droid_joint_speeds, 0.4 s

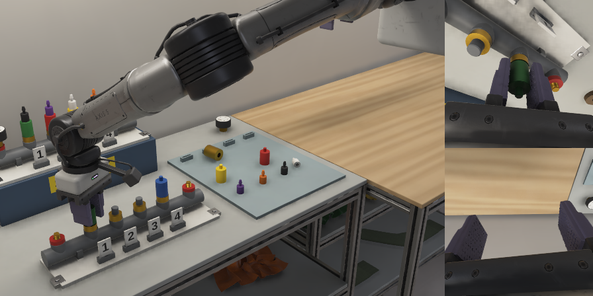R joints 72 52 -78 132 80 -96 78, 380 -202 1057, 0 0 -100, 0 100 0, 94. L joints 37 77 -68 73 88 -58 10, 388 648 846, 0 0 -100, -26 97 0, 24. Torso joints 420. Base. Camera -408 1152 1428, 60 -67 -44, -75 -66 -1

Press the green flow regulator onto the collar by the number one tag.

[0.00, 0.01, 0.00, 0.01, 0.00, 0.00, 0.00, 0.00, -0.03, -0.02, -0.02, 0.01, -0.02, 0.01, 0.04, 1.00, 0.000, 0.000, 0.000, 0.000]
